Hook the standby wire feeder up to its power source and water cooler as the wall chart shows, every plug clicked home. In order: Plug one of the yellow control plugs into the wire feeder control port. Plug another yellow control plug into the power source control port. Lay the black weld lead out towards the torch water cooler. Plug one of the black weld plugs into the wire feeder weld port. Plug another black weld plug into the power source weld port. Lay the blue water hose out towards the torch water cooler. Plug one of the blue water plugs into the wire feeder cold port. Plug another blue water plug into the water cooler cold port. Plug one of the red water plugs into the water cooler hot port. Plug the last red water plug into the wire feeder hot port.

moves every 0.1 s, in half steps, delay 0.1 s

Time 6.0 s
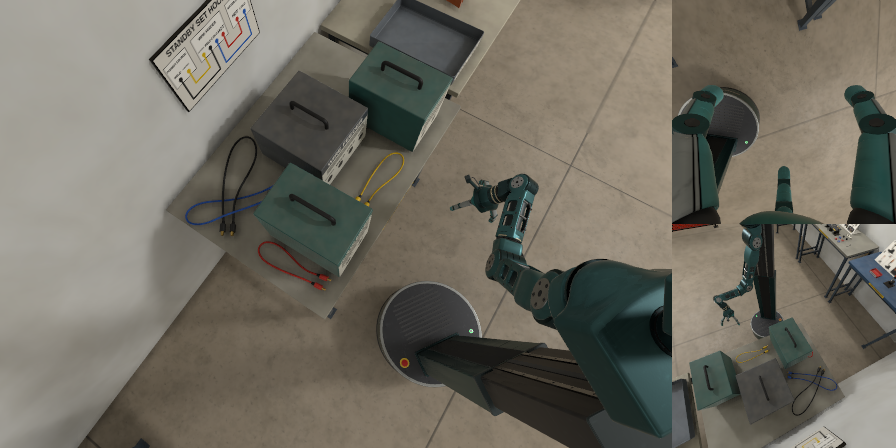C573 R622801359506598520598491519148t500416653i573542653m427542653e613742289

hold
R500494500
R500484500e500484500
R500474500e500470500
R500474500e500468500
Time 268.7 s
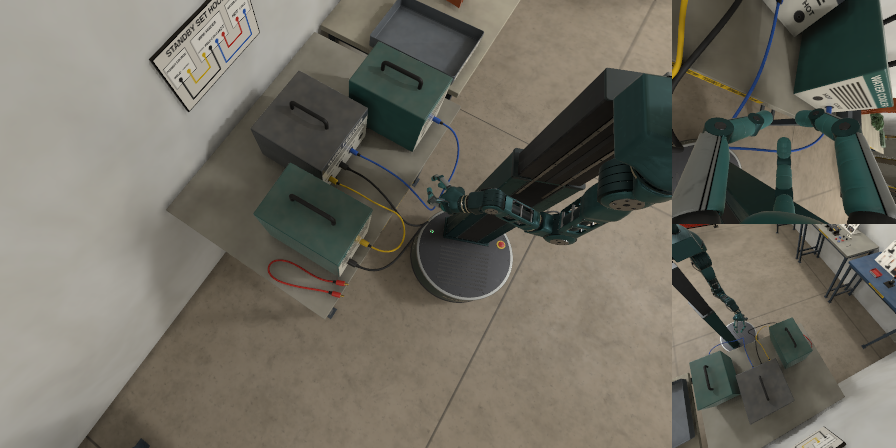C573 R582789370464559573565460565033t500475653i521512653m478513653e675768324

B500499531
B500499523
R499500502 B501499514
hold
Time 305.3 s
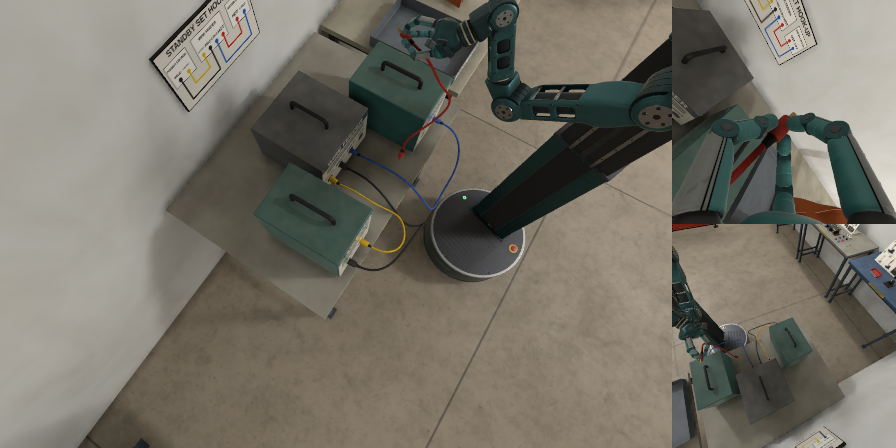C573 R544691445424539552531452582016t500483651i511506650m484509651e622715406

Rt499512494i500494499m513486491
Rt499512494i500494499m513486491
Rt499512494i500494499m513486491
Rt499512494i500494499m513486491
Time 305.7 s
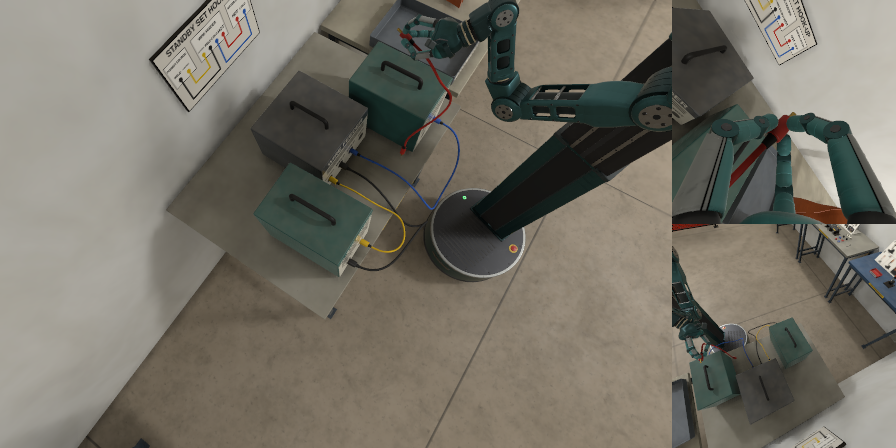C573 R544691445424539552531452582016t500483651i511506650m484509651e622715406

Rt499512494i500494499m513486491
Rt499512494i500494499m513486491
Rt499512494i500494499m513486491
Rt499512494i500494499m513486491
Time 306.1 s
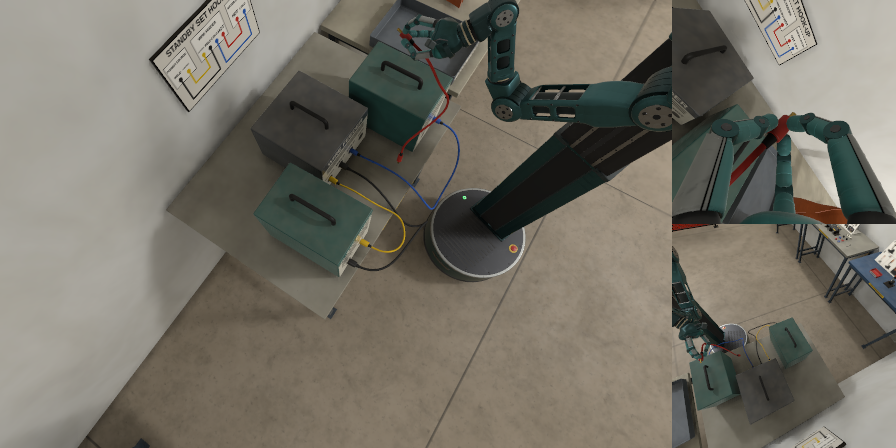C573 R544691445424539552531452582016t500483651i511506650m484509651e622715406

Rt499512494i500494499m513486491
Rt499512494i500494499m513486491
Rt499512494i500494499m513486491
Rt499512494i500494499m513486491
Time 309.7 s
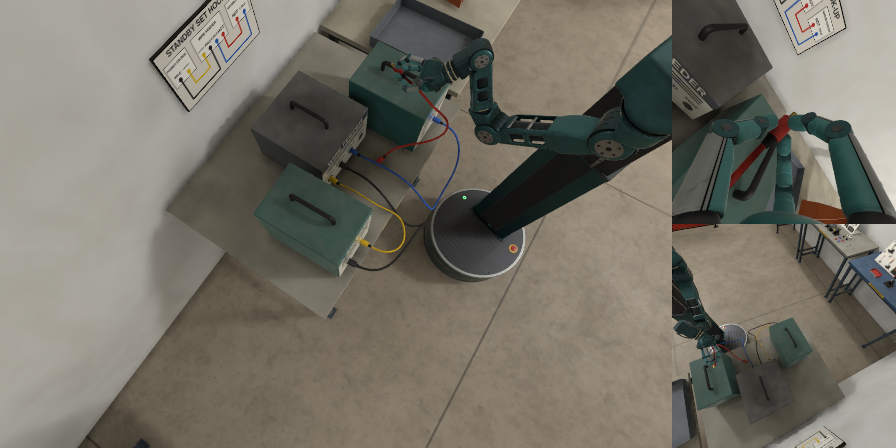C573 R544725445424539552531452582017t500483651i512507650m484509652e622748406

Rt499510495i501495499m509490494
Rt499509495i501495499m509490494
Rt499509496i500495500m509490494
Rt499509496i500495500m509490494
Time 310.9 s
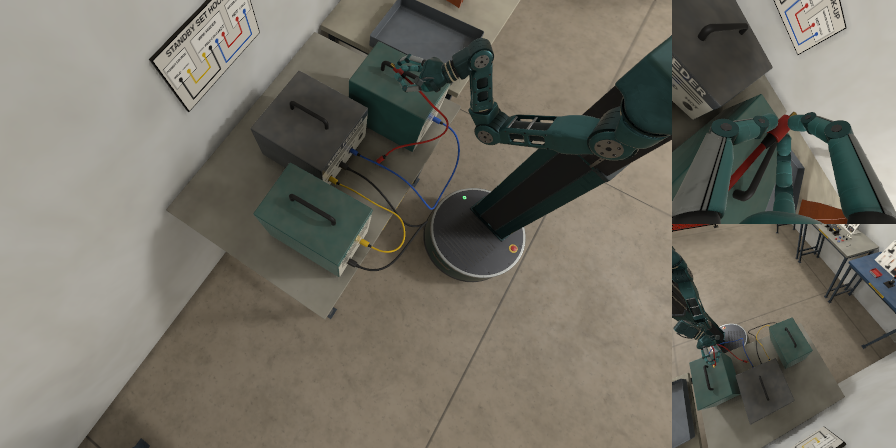C573 R544725445424539552531452582017t500483651i512507650m484509651e622748406

Ri501495499m509490494
Rt499510496i501495500m509490494
Rt499510496i501495500m509490494
Rt499510496i501495500m509490494
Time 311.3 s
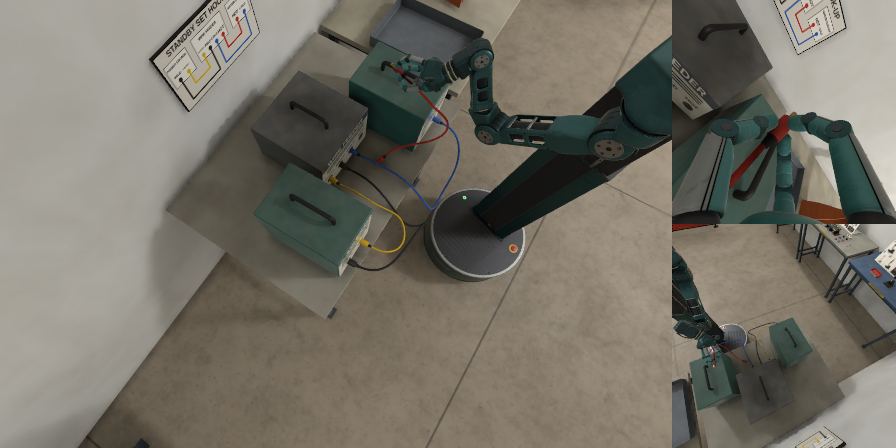C573 R544725445424539552531452582017t500483651i512507650m484509651e622748406

Rt499509495i501495499m509490494
Rt499509495i501495499m509490494
Rt499509495i501495499m509490494
R501500498t499509496i501495500m509490494
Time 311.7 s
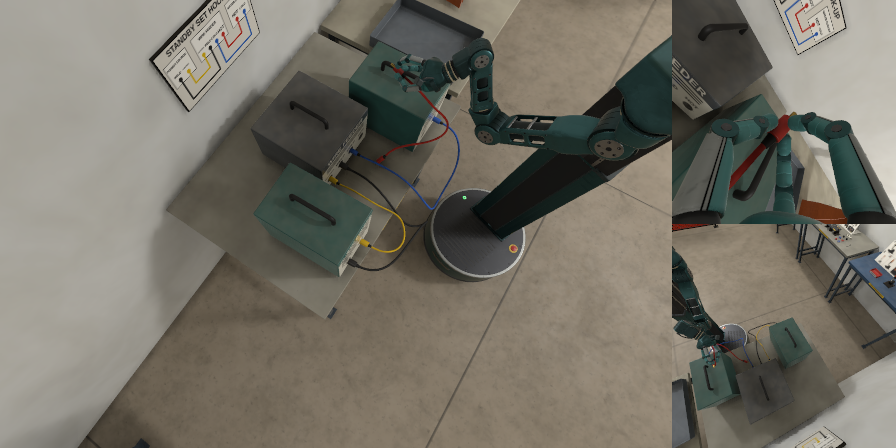C573 R544725445424539552531452582017t500483651i512507650m484509651e622748406

R512510492500502500500t499509496i501495500m509490494
R527524483t499509496i500495500m509490494
R542538472t499509496i501495499m509490494
R553546466501500503500t499509496i501495499m509490494
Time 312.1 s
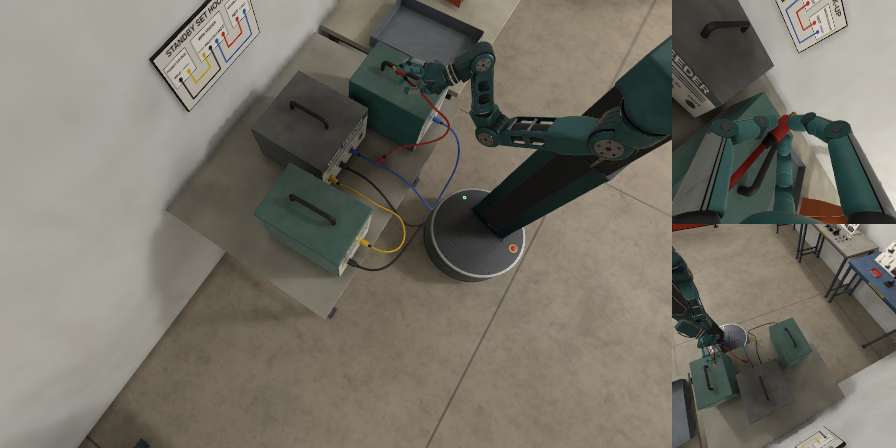C573 R548728443425539553532452582017t500483651i512507650m484509651e626754403

R559552462t499510496i500495499m509490494
R562554461t499509496i501495499m509490494
R564552462t499510495i499494498m510489493
R566552462499500497500t499511494i497493497m512488492
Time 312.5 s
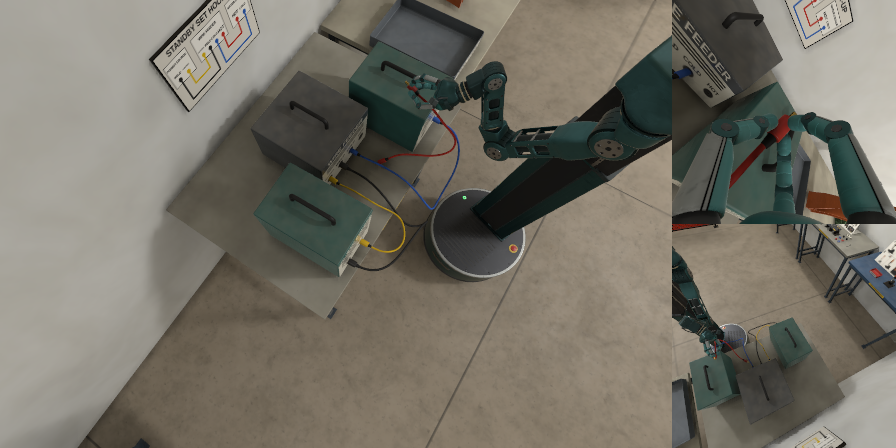C573 R560739435424538553533452581017t500483651i512507650m484509651e638765395

R566552462497498497500t499513494i495492497m513487491
R567552463495496496500t499510495i500495499m510489493
R567554465494496493500t499510495i502496500m510489493
R564556466494496493500t499511495i500495499m512488492
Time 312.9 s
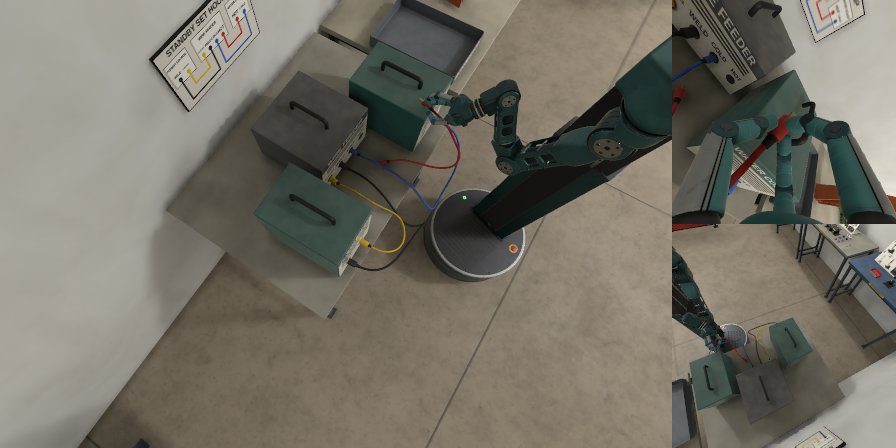C573 R574750427424540551530453583015t500483651i510506649m484509651e652773385

R556564476494496493500t499513494i498494498m513487491
R547574485495496491500t499513494i498493498m514487491
R540582497494496489500t499511495i502496500m511489493
R534586501492496488500t499508496i503497501m509490494
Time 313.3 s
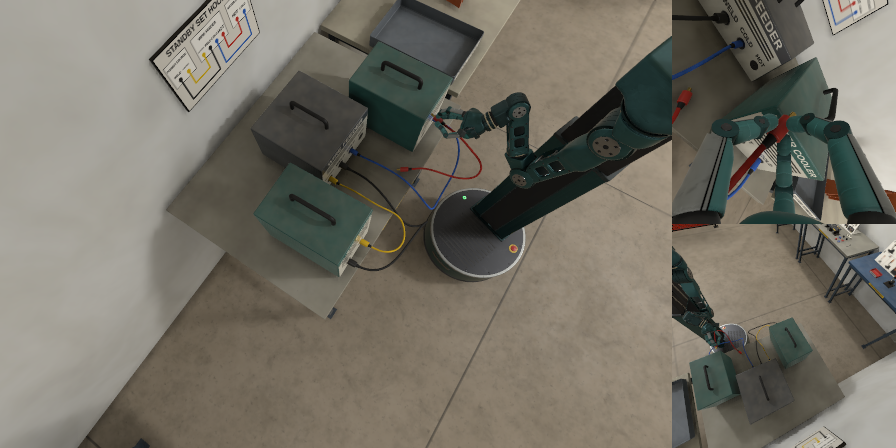C573 R585764423425546547525454585015t500483651i511506649m484509651e664777375

R530588506491496490500t499509496i503497501m509490494
R527588509491496490500t499509496i503497501m509490494
R521588513492496488500t499509496i502496500m509490494
R516588520493498486500t499510495i500495499m510489493
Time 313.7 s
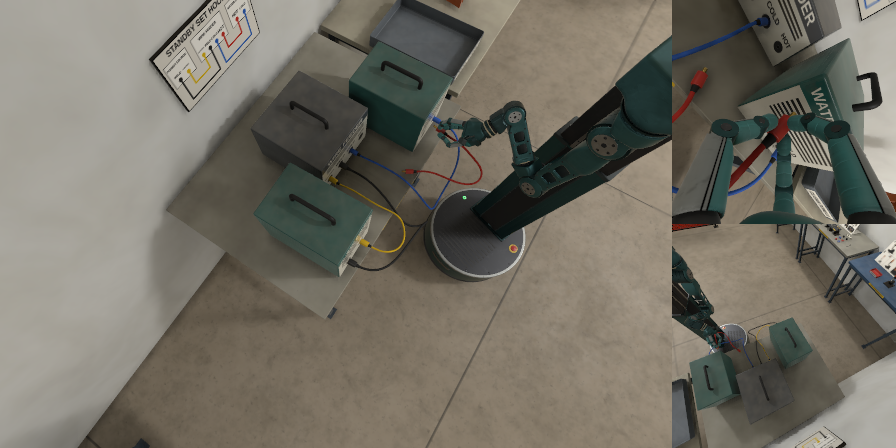C573 R591782424427554541519458589017t500483651i512507650m484509651e669778369

R509586525493498486500t499510496i500495499m510490494
R504582528492498488500t499511495i498494498m511489493
R498572525493500491500t499512494i496493497m513488492
R493560523495500491500t499513494i495492497m514487491
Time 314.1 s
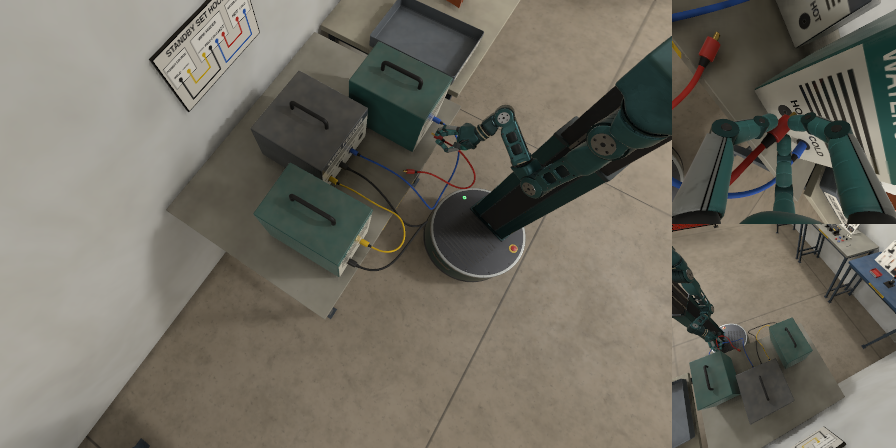C573 R593800429431562537514461591016t500483651i512507650m484509651e668778371

R490544518t499513493i497493497m514487490
R491532516499500497500t499513494i498494498m514487491
R494520508t499512494i500495499m513487491
R498508504498500499500t499509496i504498501m509490494
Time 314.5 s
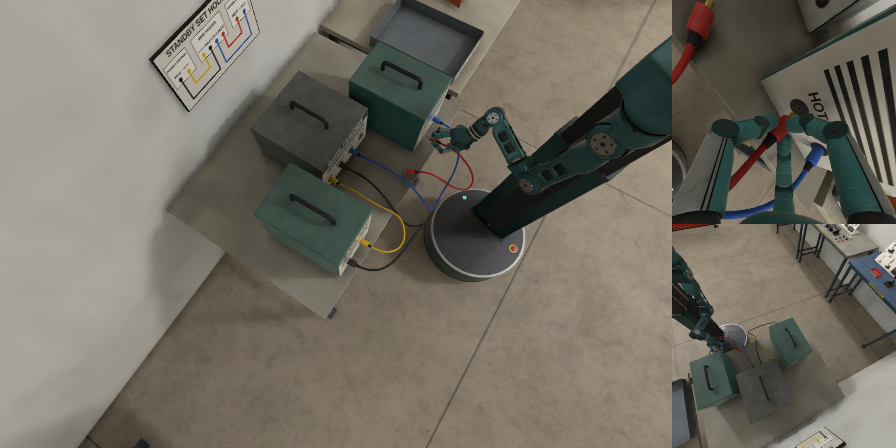C573 R591810433433565536513462592015t500483651i510506649m484509651e667777373

Rt499509496i504498502m509490494
Rt499509496i504498501m509490494
Rt499510495i502497500m509490494
Rt499510495i501496499m509490494
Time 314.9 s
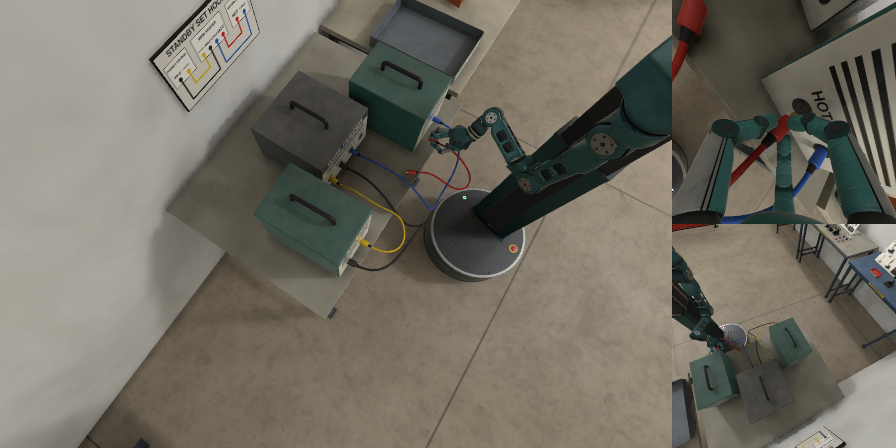C573 R591810433433565536513463592017t500483651i513507650m484509651e667777373

Rt499510495i501495499m509490494
Rt499509495i500495499m509490494
Rt499509496i501496500m509490494
Rt499509496i501496500m510490494
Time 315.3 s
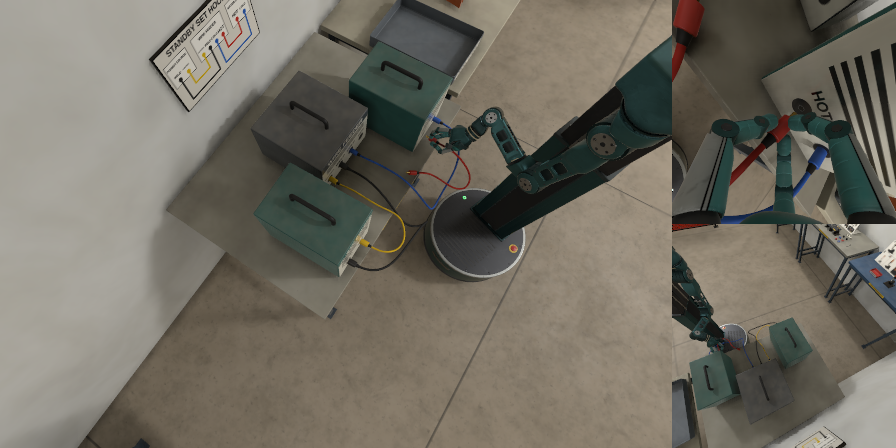C573 R591810433433565536513463592017t500483651i512507650m484509651e667777373

R497500501t499509496i501496500m509490494
R491498507t499509495i501495499m509490494
R487498510t499509495i501495499m509490494
R488498508i501495499m509490494
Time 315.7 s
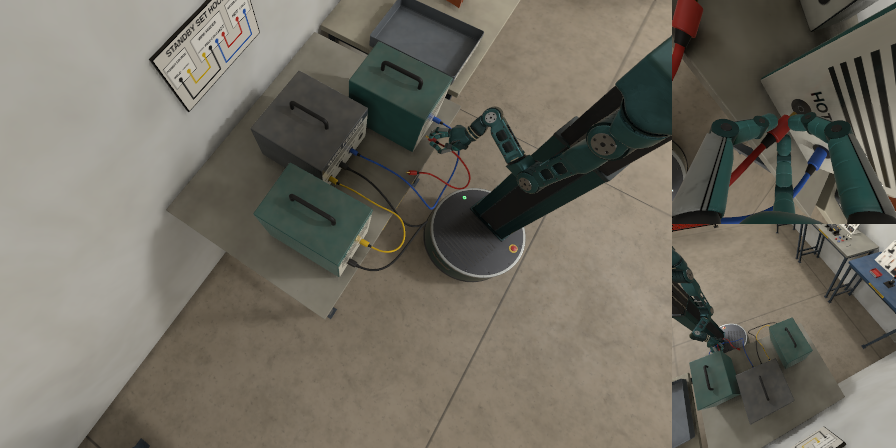C573 R590809434433565536513463592017t500483651i512507650m484509651e665777375

R491500505t499509496i501495500m509490494
R494500504t499509496i501495500m509490494
R493498506t499509496i501495500m509490494
R491498505t499509496i501495499m509490494
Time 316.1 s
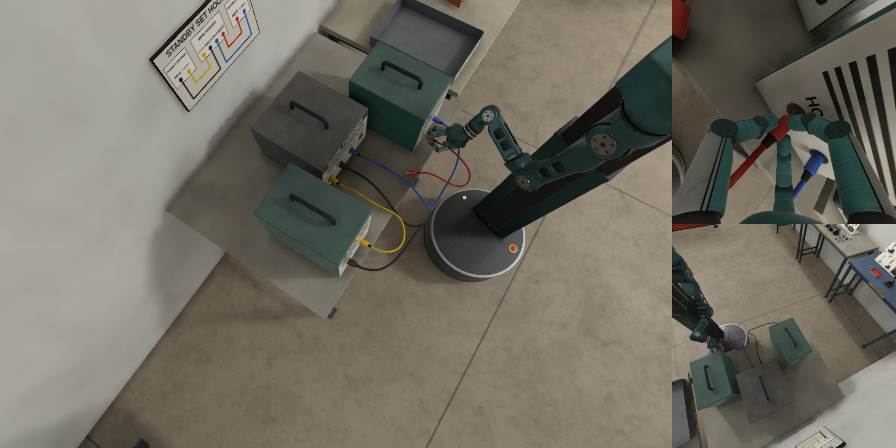C573 R588810435433565535513463592017t500482651i512507650m484509651e664777376

R491500505t499509496i501495499m509490494
R491500505500498500500t499509496i501495499m509490494
R493498506t499508497i496497498m510489494
R494498504t499510496i494496497m512488492
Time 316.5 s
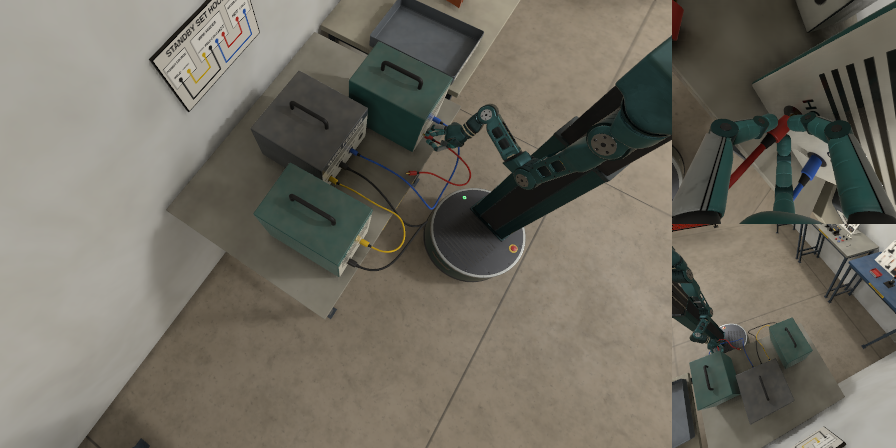C573 R587809436433565535512463592017t500483651i512507650m484509651e663776378

Rt499511495i492495496m513487491
Rt499512494i492495495m514486491
Rt499512494m513486491
Rt499512494i492495495m513486491
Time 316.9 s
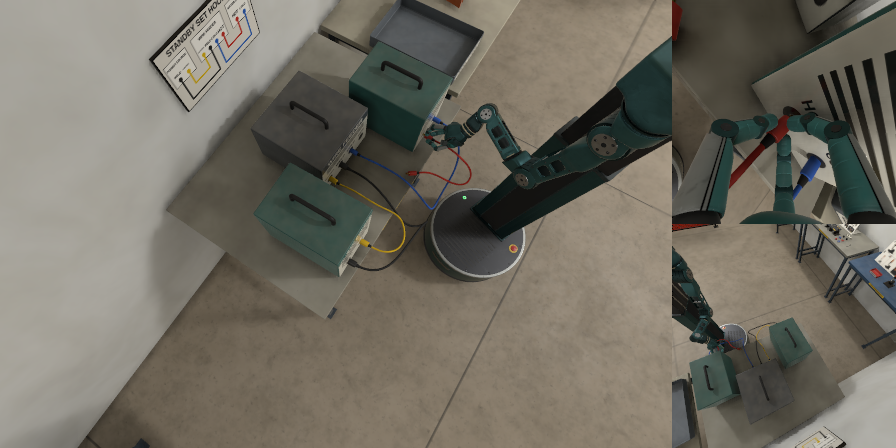C573 R587809436433565535512463592016t500483651i511506649m484509651e663776378

R491500505t499512494m514486491
R485500509t499510495i493496496m512489492
R491502507t500504498i497498498m505495497
R501502498502500501500t500499500i501500500m499500500
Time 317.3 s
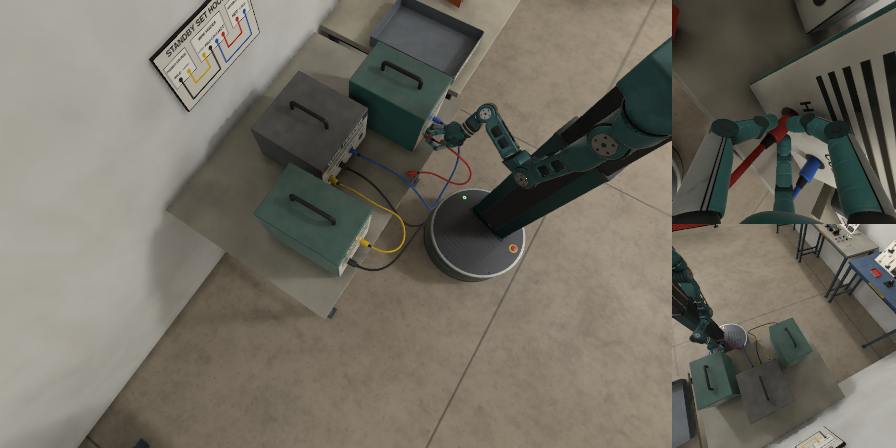C573 R586809437433565535512463592016t500482651i510506649m484509651e663776379

R506502496503502503500t500499500i502501501
R509502493502504505500t500499500i503501501m499501500
R515502489504506506500t500498500i503502501m499501500
R519504486505506509500
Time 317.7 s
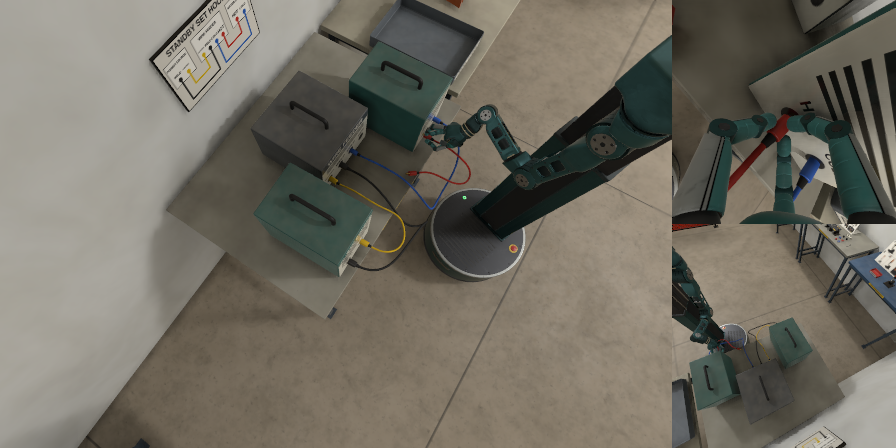C573 R587810436432563537515462591020t500480651i512507649m482510651e665777375

R519508486506508511500m499501500
R518514488508508512500t500499501i504502503m499501501
R515518491506506507500t500503501i501500503m502499501
R509520493503504503500i503502502
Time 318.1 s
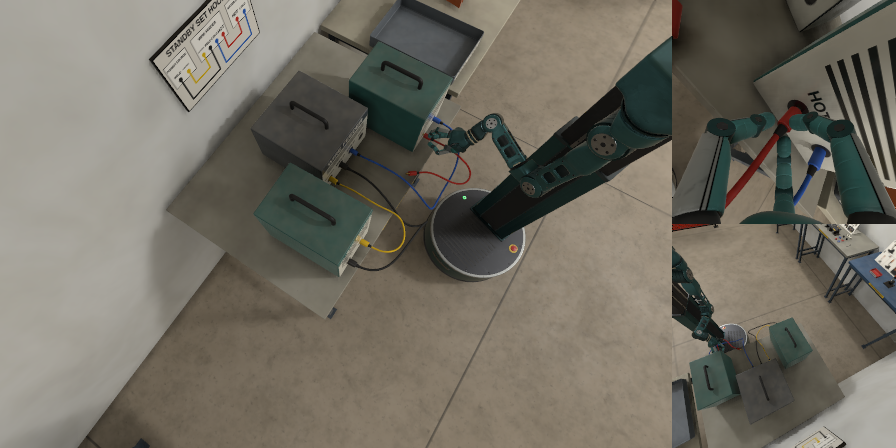C573 R591811433430556544522459588025t500479652i517510652m481511652e670778367

R505516498t500504500m504498500
R503514499500502500500t500505500m504498500
Rt500505500m504498500
Rt500505500i497498499m504498500
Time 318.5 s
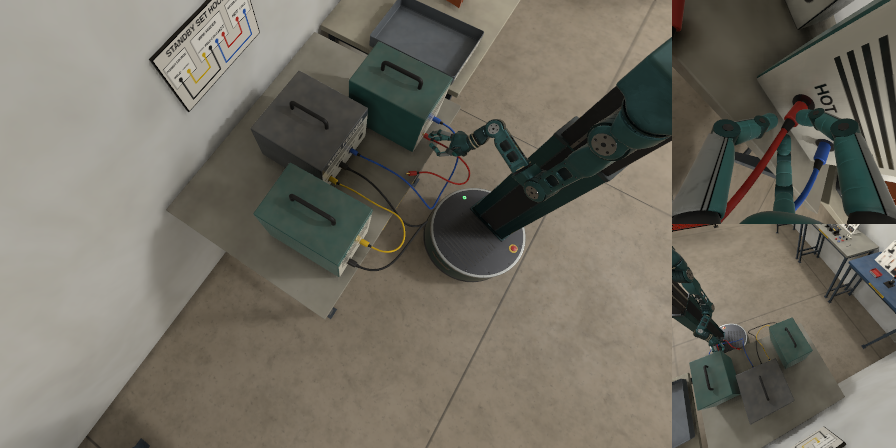C573 R592813433429554546525458587022t500485652i523513654m485509652e671778366

R497506501t500505500m504498500
Rt500505500i497498499m504498500
Rt500505500m504498500
Rt500505500m504498500
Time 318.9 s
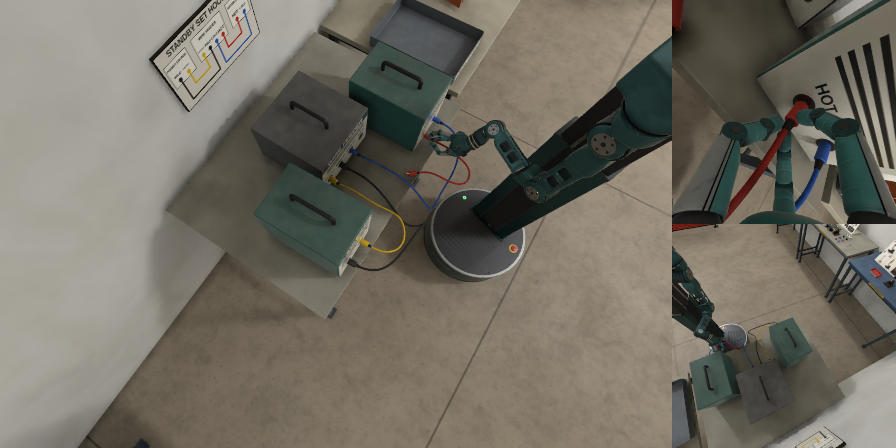C573 R592813433429554546525458587016t500490653i523513654m489506652e671778366

Rt500499500m504497500
Rt500503499i495497498m502499499
Rt500508496i488493495m508495495
Rt500514493i482489491m514492490
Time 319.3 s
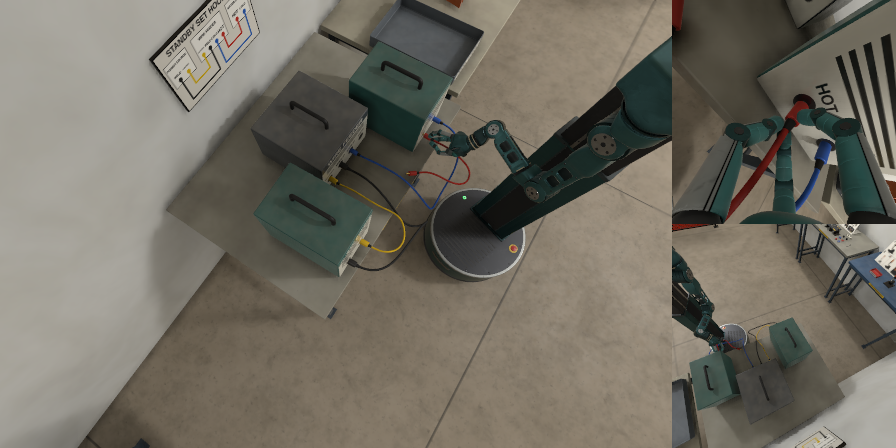C573 R592813433429554546525458587013t500492653i523513653m491505653e671778366

Rt500515491i478488489m517490488
R497498501493498491500
R497492501488498482500
R489494506489498485500
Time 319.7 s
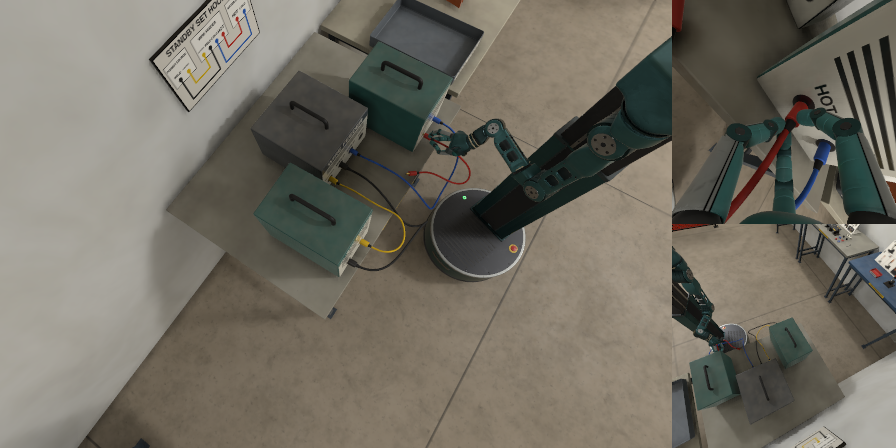C573 R592812433431558544522459589012t500493652i523513653m492505652e670778368

R479498513i479488490
R471502518
R465504522
R464504524499500497500
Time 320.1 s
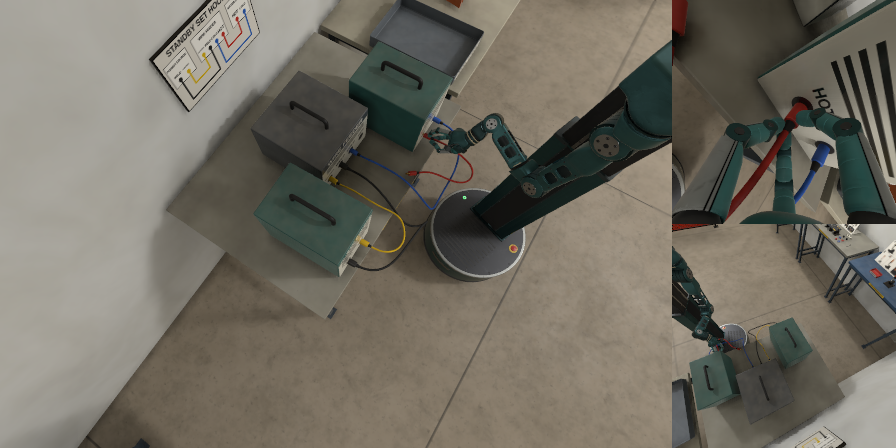C573 R591811433433561542521461590011t500492652i522512652m492505651e668778371

hold
R475506518
R486504512
R498504504
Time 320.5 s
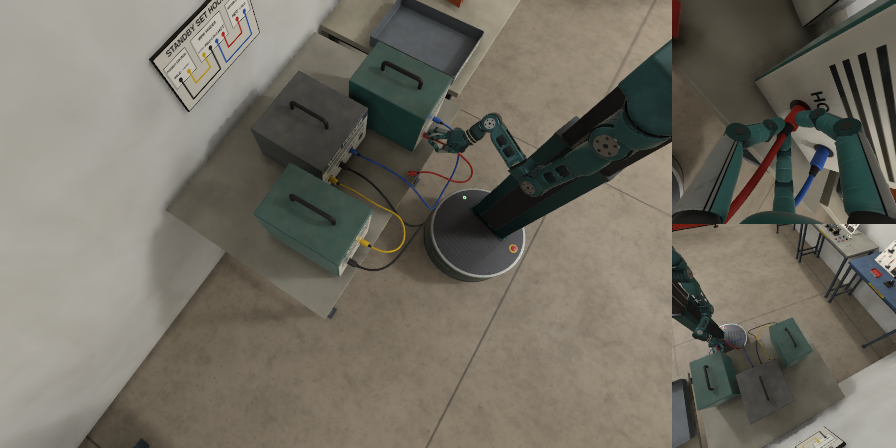C573 R590811434433561542521461590012t500492652i521512651m491505652e668778371

R505504498
R505504498
R505502498
hold
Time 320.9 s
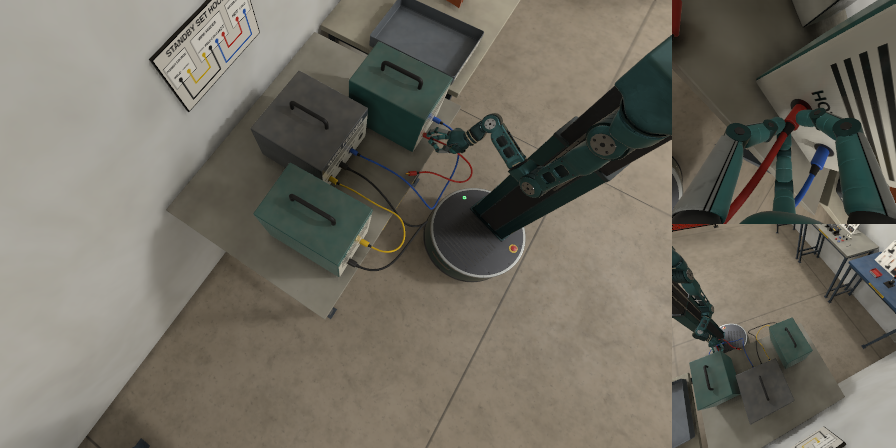C573 R590812433433561542521461590012t500493652i522513652m491505652e669778370

hold
R505502498t500513493i481489491m516491489
R508502497t500503497i487492495m507496495
R509500495t500489500i495497499m494503499
R509500493t500483500i499500500m488507500
R509498493t500483501m488507500
R508498497t500491501m491505501
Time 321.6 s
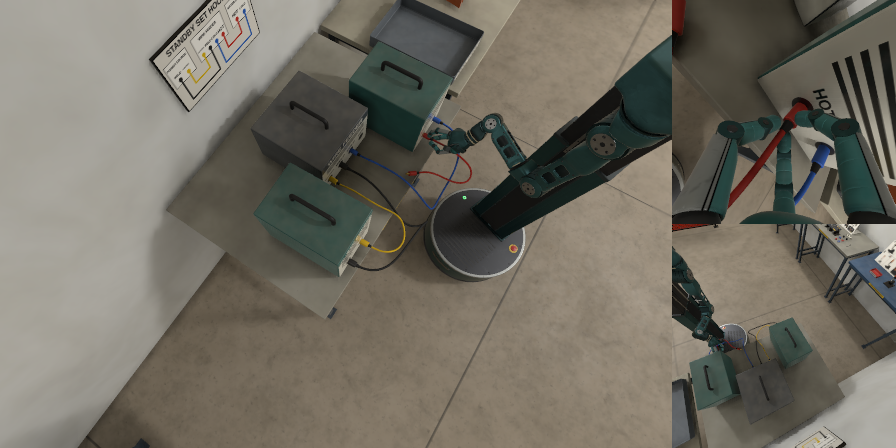C573 R591812433433562542520461590025t500480652i521512652m484509652e669778369

Rm497502500
Rt500501500
Rt500501500
Rm500500501
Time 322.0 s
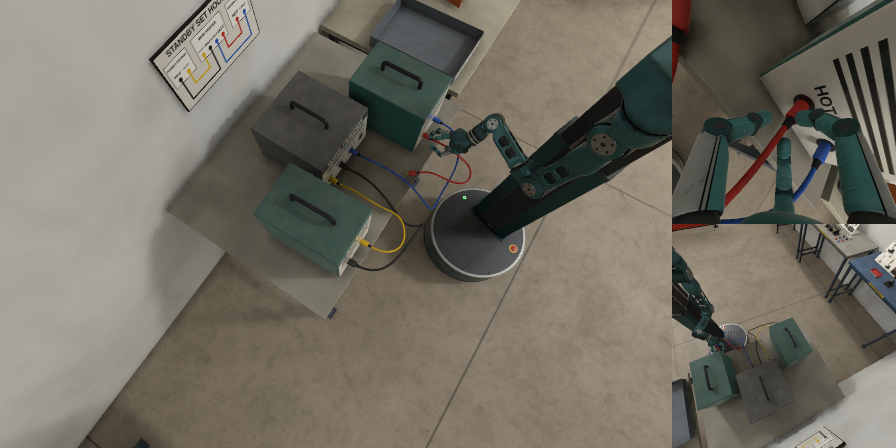C573 R592811433434562542520461590033t500475653i521512652m478512652e669778369

Rm499500501
Rm501500500
R498500499
R498502499
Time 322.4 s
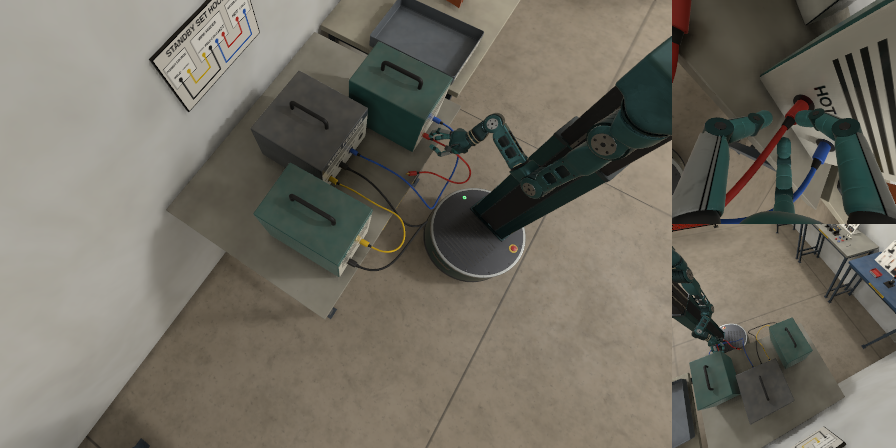C573 R592811432434562542520461590033t500475653i521512652m478513652e669778369

R498502499501500503500
R497502501504500506500
R497502503504502506500
R497504503506502507500
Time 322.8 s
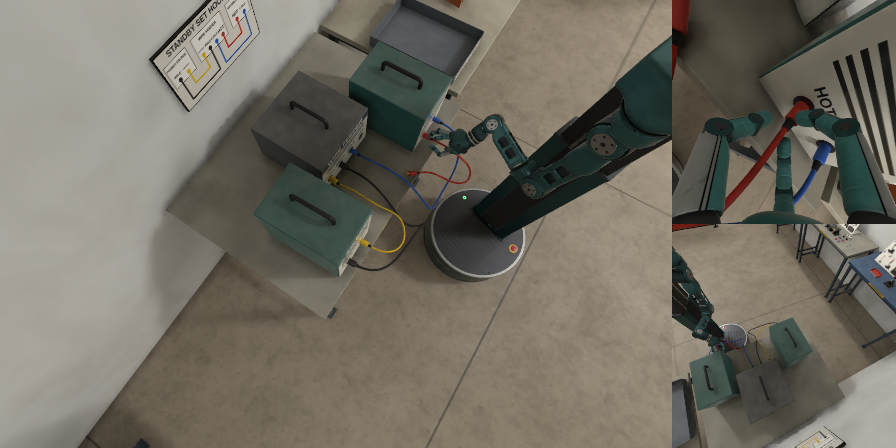C573 R591812433432560543521460589032t500475653i521512652m479512652e670778368

R497508503506500507500t500501500
R497510503504500506500t500505500i496498500m504498500
R499510502t500505500i500500501
R499512502501500503500t500505500i501500500m504498500
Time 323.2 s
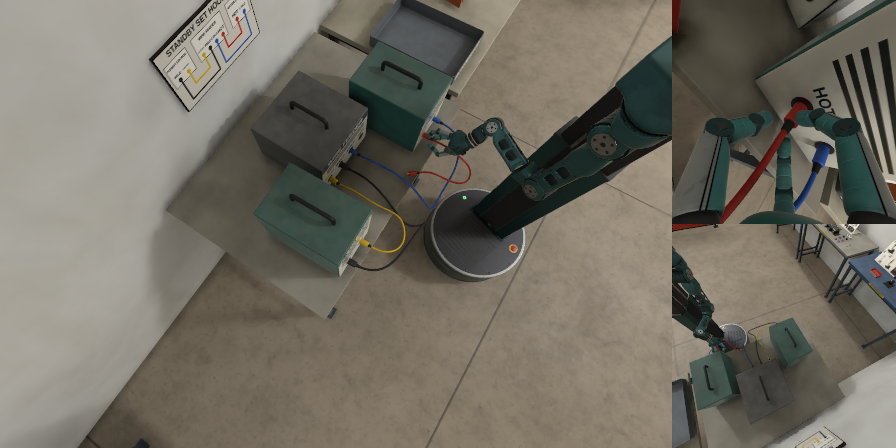C573 R591812433430555545524458588029t500478653i521512652m480511652e671778367

R499510502500500500500t500505500m504498500
Rt500505500m504498501
Rt500505500i499500500m504498500
Rt500505500m504497500
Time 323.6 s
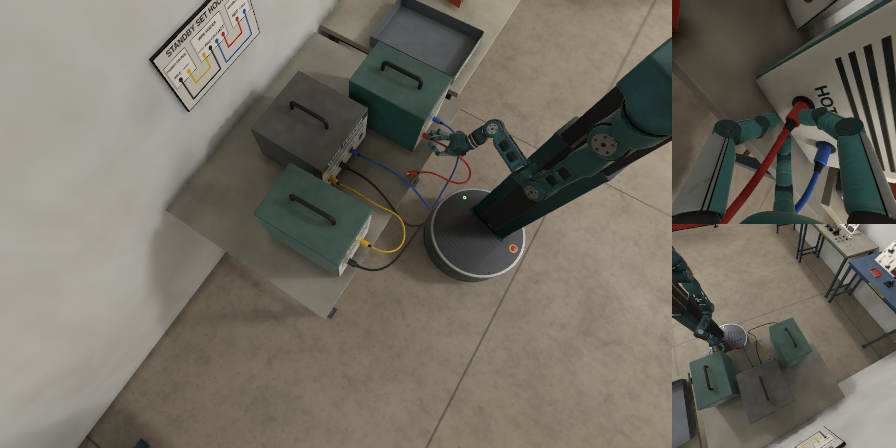C573 R591813433429554546524458587024t500484653i524514652m485509653e671778367

Rt500505500i499500500m505497500
Rt500505500m505497500
Rt500505500i499500500m505497500
Rt500505500m505497500
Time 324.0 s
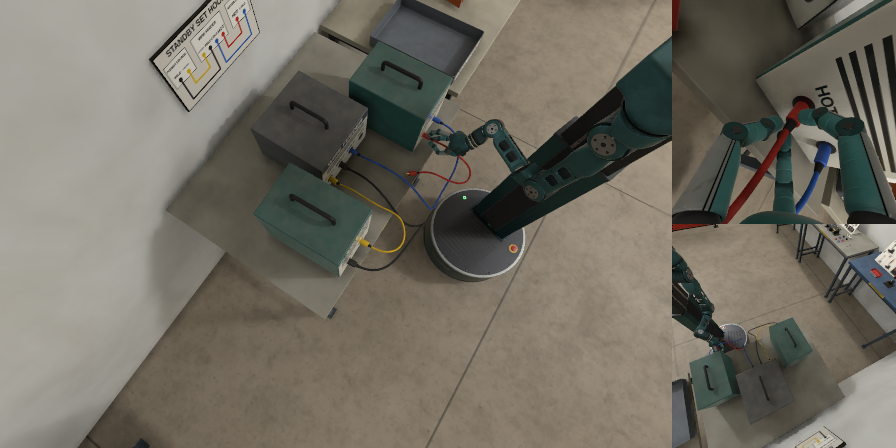C573 R591813433429554546524458587016t500491653i524514652m490506653e671778367

Rt500504500i500500501m505497500
Rt500503498i496498499m504498497
Rt500506496i492495497m507496494
Rt500506496i490494496m507496494
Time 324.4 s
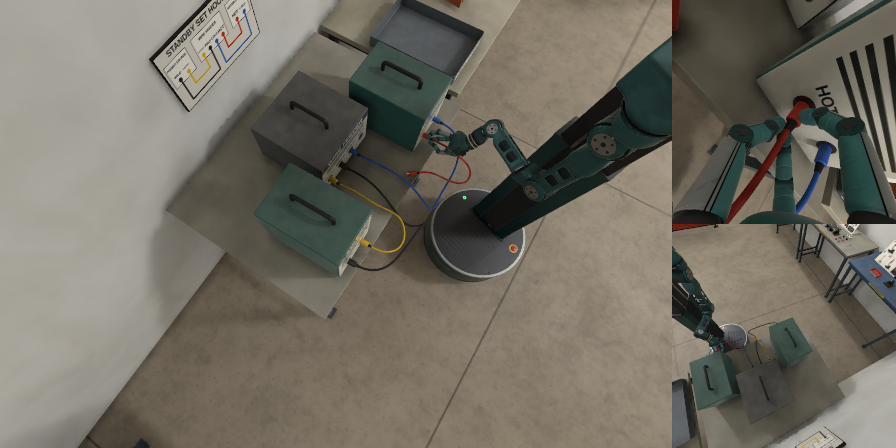C573 R591813433429554546524458587012t500493653i525514652m493504653e671778367

R497500501496500494500t500507496i489494496m509495494
R498496499492498488500t500508496i488493496m510494494
R495494502492498488500i487493495m511494493
R486498507t500509495i486492495m512493493
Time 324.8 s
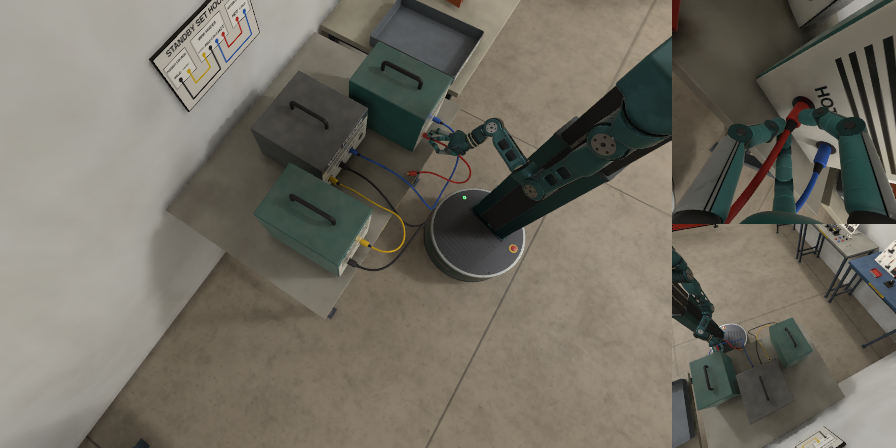C573 R591813433431558544522459589011t500494652i525514652m494504652e669778369

R477500514497500497500t500510495i485491495m513493492
R471502518t500511494i484491494m514492491
R470502520
R470504520t500513493i483490494m516491490
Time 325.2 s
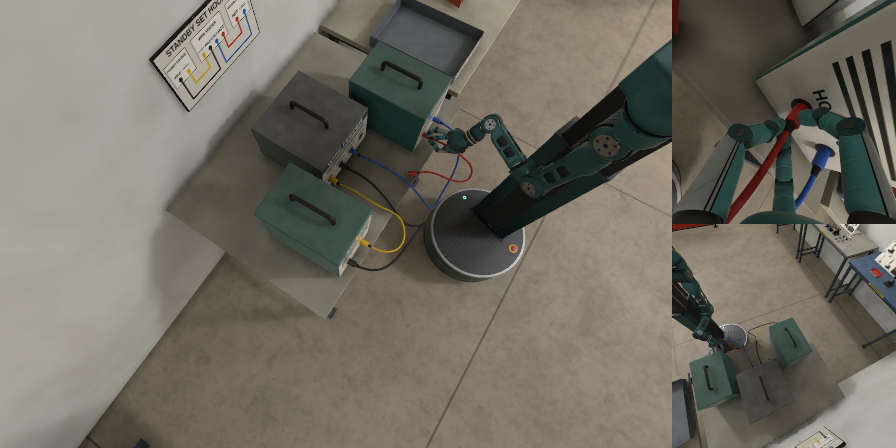C573 R590812434432560543521461589010t500494652i524514651m494504652e668778371

R478504517i482490494m517490489
R488504508
R497502503
R503502497
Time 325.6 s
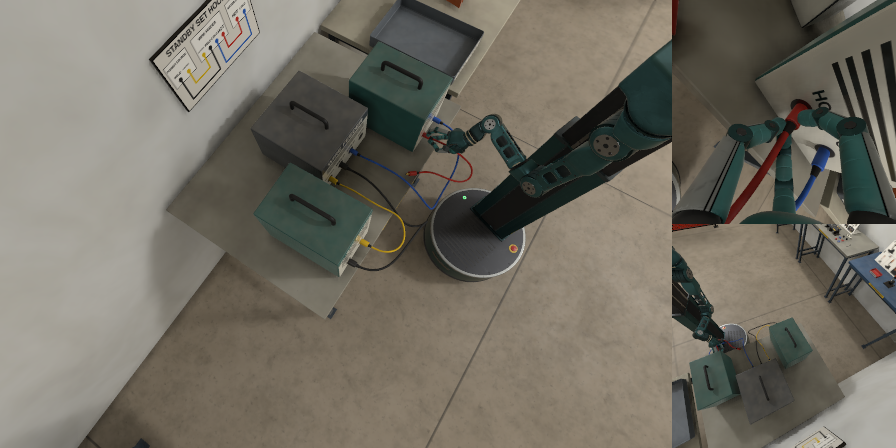C573 R590812434432559543521460589011t500494652i524514651m493504652e669778370

R506502496
hold
Rt500512493i483490493m515491490
Rt500513492i481489492m517490488
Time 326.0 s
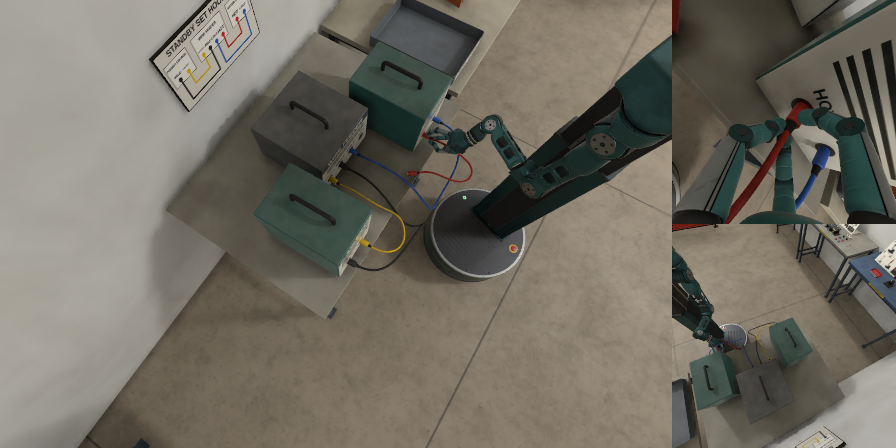C573 R590812434432559543521460589011t500494652i524514652m494504652e669778369

hold
R504502495t500510493i483490493m514492490
R506502496t500498498i489494497m501499496
R507500494t500485500i495497500m489506500
R509500493t500482501i497498501m485509501
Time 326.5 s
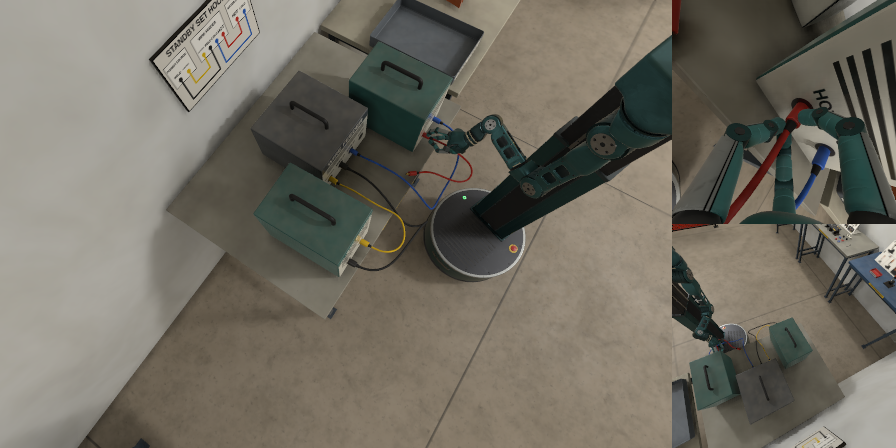C573 R590812433432560543521460589016t500489651i523513652m490505651e669778369

R509498495t500483501i498499500m485508501
R506498496t500493501m492505501
R503498499i498499499m497502500
Rt500501500
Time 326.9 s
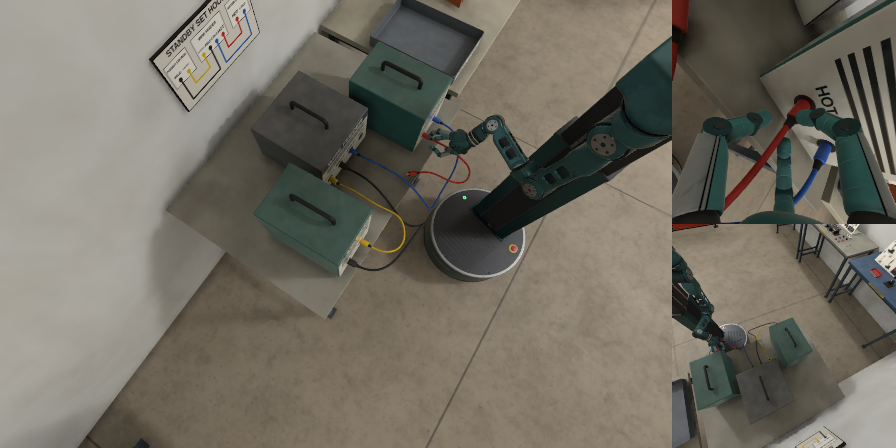C573 R592812432432560542521461589034t500474653i522513653m478513653e670778368

Rm501500500
hold
hold
hold
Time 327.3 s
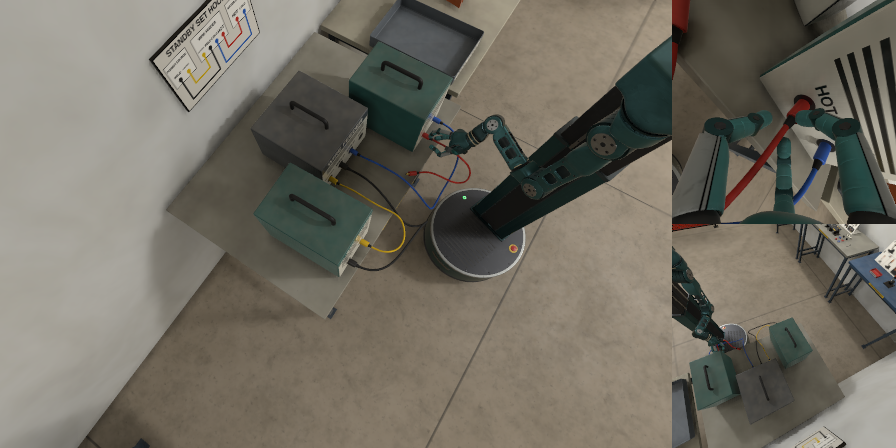C573 R592812432432560542521461589033t500475653i521512652m478513653e670778368

R500494500
R501472498
R504446495500498500500
R511430485500488500500
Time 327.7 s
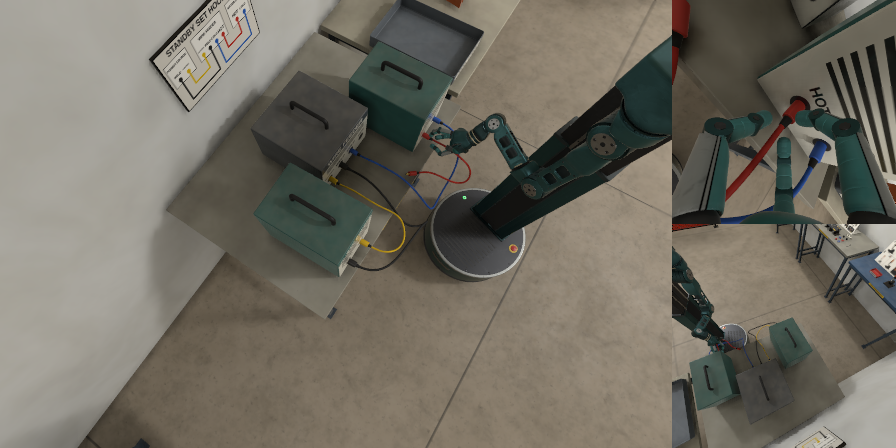C573 R592806432432560542520461590033t500475653i521512652m478512653e669778369

R513428469500478500500
R498450443502470501500
R477478419502466501500
R463494407499464502500
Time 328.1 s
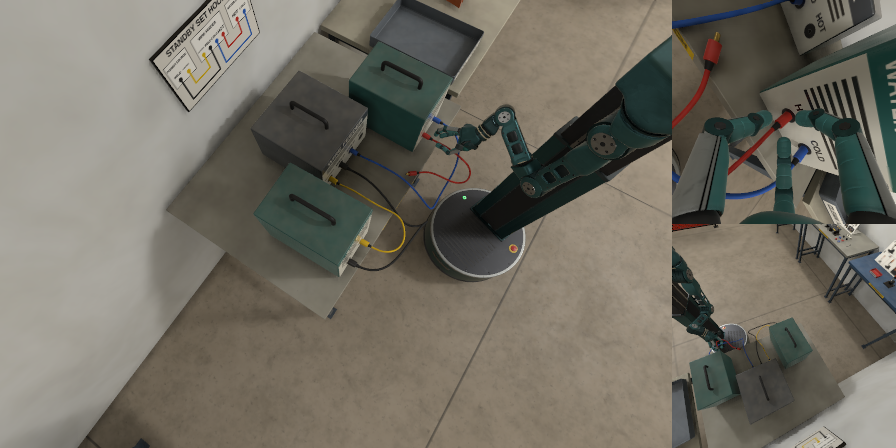C573 R592796421425560529503460592033t500475653i521512652m478512653e669778369

R457500404499464502500
R457508406499462502500
R458520413500462500500
R469542433500464500500
